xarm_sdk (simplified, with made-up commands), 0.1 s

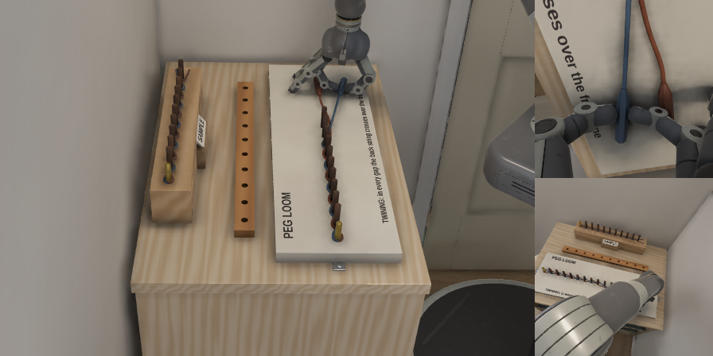R 599 40 832, 1 1 -100, 88 47 1, 12, tips 0 -21 158, 30 113 166, 0 15 160, -30 114 166. Base. Camera -327 1425 1862, 50 -60 -62, -76 -65 2
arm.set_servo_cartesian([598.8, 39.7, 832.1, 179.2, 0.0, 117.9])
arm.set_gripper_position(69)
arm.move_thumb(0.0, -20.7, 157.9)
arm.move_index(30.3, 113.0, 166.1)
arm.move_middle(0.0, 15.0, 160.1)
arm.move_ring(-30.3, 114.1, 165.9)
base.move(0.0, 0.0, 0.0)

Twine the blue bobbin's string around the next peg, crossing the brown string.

arm.set_servo_cartesian([620.9, 52.6, 830.0, 179.9, 0.0, 125.4])
arm.set_gripper_position(0)
arm.move_thumb(0.0, -18.7, 157.2)
arm.move_index(30.3, 112.0, 166.8)
arm.move_middle(0.0, 11.4, 158.4)
arm.move_ring(-30.3, 117.0, 163.5)
